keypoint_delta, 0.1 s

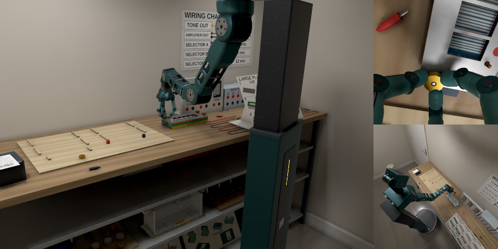R -107 446 1606, 0 100 0, 35 0 -94, 16, tips 0 -19 150, 13 8 149, -12 7 149. Base. Camera 503, 1 29 96, 100 -2 0

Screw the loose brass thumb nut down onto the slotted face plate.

R500500502503500489496500509t500499500i499500500m501500500 B500500500
